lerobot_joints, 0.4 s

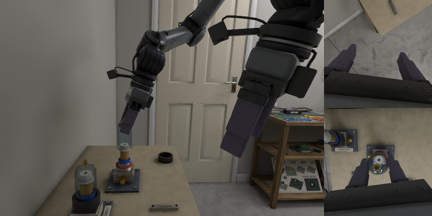R joints 25 43 -65 101 -38 -53 -86, 412 -174 177, 35 6 -94, 19 -98 0, 43. L joints -37 17 -35 134 36 -77 138, 202 116 253, 19 -17 -97, -67 -74 0, 94. Torso joints 664. Base. Camera 353 384 344, -9 -98 -19, -100 8 4
{"right_j1.pos": 25.1, "right_j2.pos": 43.0, "right_j3.pos": -65.3, "right_j4.pos": 101.4, "right_j5.pos": -38.3, "right_j6.pos": -52.6, "right_j7.pos": -85.8, "right_grip.pos": 46, "left_j1.pos": -37.3, "left_j2.pos": 17.3, "left_j3.pos": -35.3, "left_j4.pos": 133.5, "left_j5.pos": 35.9, "left_j6.pos": -76.7, "left_j7.pos": 138.1, "left_grip.pos": 100, "t1.pos": 664.3, "forward.pos": 0.0, "left.pos": 0.0, "turn_left.pos": 0.0}

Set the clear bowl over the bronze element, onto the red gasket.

{"right_j1.pos": 25.0, "right_j2.pos": 41.3, "right_j3.pos": -69.3, "right_j4.pos": 95.8, "right_j5.pos": -30.1, "right_j6.pos": -49.8, "right_j7.pos": -91.3, "right_grip.pos": 40, "left_j1.pos": -37.3, "left_j2.pos": 17.3, "left_j3.pos": -35.2, "left_j4.pos": 133.5, "left_j5.pos": 35.9, "left_j6.pos": -76.7, "left_j7.pos": 138.1, "left_grip.pos": 100, "t1.pos": 664.3, "forward.pos": -0.1, "left.pos": -0.1, "turn_left.pos": 0.0}
